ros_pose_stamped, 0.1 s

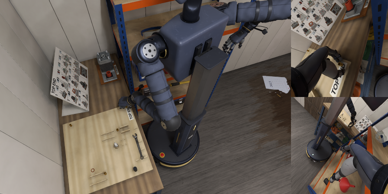R 17 -466 242, 0 0 -100, 13 99 0, 96, tips 15 -12 123, 21 106 124, 4 106 125, -13 107 122, -28 104 102. L 209 312 24, 0 0 -100, -86 -51 0, 30, tips 15 -24 124, 23 -69 125, 6 -69 125, -10 -40 66, -21 -39 60. Base. Camera -428 561 1135, 46 -30 -83, -59 -81 -4
right_pose: {position: {x: 0.0170, y: -0.4661, z: 0.2416}, orientation: {x: -0.066, y: -0.998, z: -0.002, w: 0.001}}
right_gripper: {position: 0.0960}
right_thumb: {thumb_x: 0.0150, thumb_y: -0.0120, thumb_z: 0.1231}
right_index: {index_x: 0.0211, index_y: 0.1057, index_z: 0.1242}
right_middle: {middle_x: 0.0040, middle_y: 0.1062, middle_z: 0.1253}
right_ring: {ring_x: -0.0125, ring_y: 0.1067, ring_z: 0.1216}
right_little: {little_x: -0.0281, little_y: 0.1044, little_z: 0.1022}
left_pose: {position: {x: 0.2091, y: 0.3122, z: 0.0237}, orientation: {x: -0.869, y: 0.496, z: 0.003, w: 0.001}}
left_gripper: {position: 0.0295}
left_thumb: {thumb_x: 0.0153, thumb_y: -0.0242, thumb_z: 0.1239}
left_index: {index_x: 0.0233, index_y: -0.0685, index_z: 0.1252}
left_middle: {middle_x: 0.0059, middle_y: -0.0690, middle_z: 0.1253}
left_ring: {ring_x: -0.0098, ring_y: -0.0402, ring_z: 0.0664}
left_little: {little_x: -0.0215, little_y: -0.0393, little_z: 0.0596}
base: {forward: 0.0000, left: 0.0000, turn_left: 0.000}

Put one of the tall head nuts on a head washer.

right_pose: {position: {x: 0.0170, y: -0.4660, z: 0.2417}, orientation: {x: -0.066, y: -0.998, z: -0.002, w: 0.001}}
right_thumb: {thumb_x: 0.0149, thumb_y: -0.0119, thumb_z: 0.1231}
right_index: {index_x: 0.0211, index_y: 0.1056, index_z: 0.1243}
right_middle: {middle_x: 0.0039, middle_y: 0.1062, middle_z: 0.1253}
right_ring: {ring_x: -0.0126, ring_y: 0.1067, ring_z: 0.1216}
left_pose: {position: {x: 0.2091, y: 0.3120, z: 0.0240}, orientation: {x: -0.869, y: 0.495, z: 0.003, w: 0.001}}
left_gripper: {position: 0.0278}
left_thumb: {thumb_x: 0.0154, thumb_y: -0.0261, thumb_z: 0.1239}
left_index: {index_x: 0.0233, index_y: -0.0667, index_z: 0.1252}
left_middle: {middle_x: 0.0059, middle_y: -0.0667, middle_z: 0.1254}
left_ring: {ring_x: -0.0098, ring_y: -0.0402, ring_z: 0.0666}
left_little: {little_x: -0.0213, little_y: -0.0393, little_z: 0.0597}
base: {forward: 0.0000, left: 0.0001, turn_left: 0.000}
